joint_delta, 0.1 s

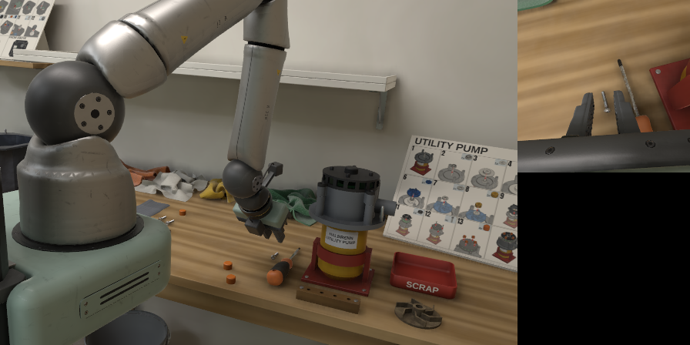R joints 16 50 6 135 -7 -46 -7, 507 -56 62, 67 0 -74, 0 -100 -1, 23. Torso joints 581. Base. Camera -325 -480 448, 84 48 -25, 51 -86 7

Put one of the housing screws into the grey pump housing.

R525528498478421507488500
